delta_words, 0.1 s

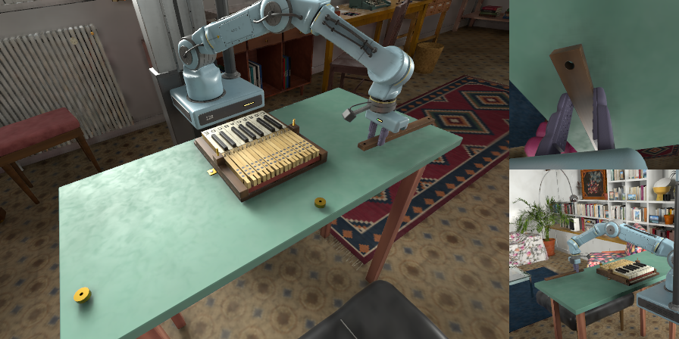R 309 430 649, -1 100 0, -45 -1 89, 25. Base. Camera 479, -5 63 78, 100 8 0

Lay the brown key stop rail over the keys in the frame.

R left 38 up 28 near 5 ccw 1 close 25 B500500500
